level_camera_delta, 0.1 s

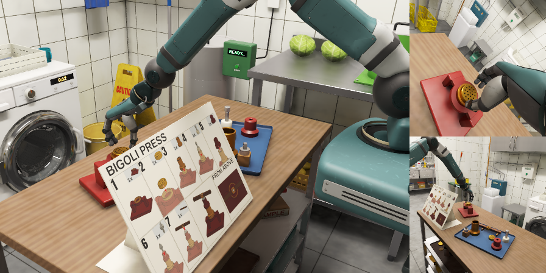R -212 485 939, 0 100 0, -93 0 37, 45, tips 15 16 125, 21 77 125, 4 75 125. Base. Camera 617, 1 44 90, 100 -3 0

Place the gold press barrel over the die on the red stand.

R524489514500503499517t500492500i500508500m500509500 B500500500
